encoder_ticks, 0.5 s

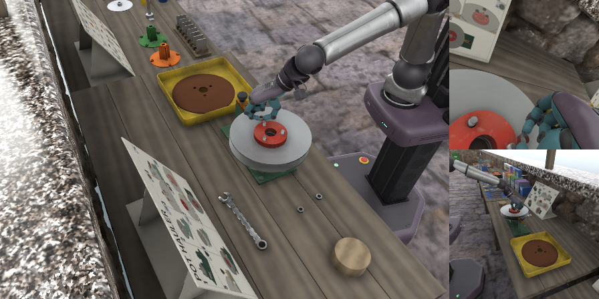R joints -33 25 -25 89 -11 35 36, 623 99 928, -1 0 -100, 96 -27 -1, 5, tips 18 32 107, 19 60 108, 6 45 63, -10 43 55, -22 42 51. Torso joints 536. Base. Camera 916 874 1674, -16 -66 -73, -98 22 1
1676,2337,1768,3061,1917,2452,2459,5,18,32,107,19,60,108,6,45,63,-10,43,55,-22,42,51,536,0,0,2048

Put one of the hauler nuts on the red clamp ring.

1618,2330,1726,3102,1872,2412,2540,0,18,38,103,20,51,103,6,45,63,-10,43,55,-22,42,51,536,0,0,2048
